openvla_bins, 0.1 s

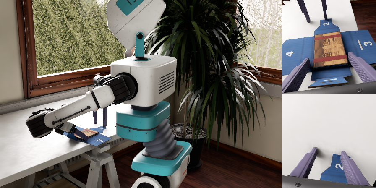R -244 175 1836, -2 96 27, 82 17 -54, 64. L -338 223 1649, 41 47 78, 82 18 -54, 104. Base. Camera 695, 2 -96 -28

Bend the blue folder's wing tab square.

128 123 127 128 128 128 127 128 128 128 128 128 128 207 128 128 128
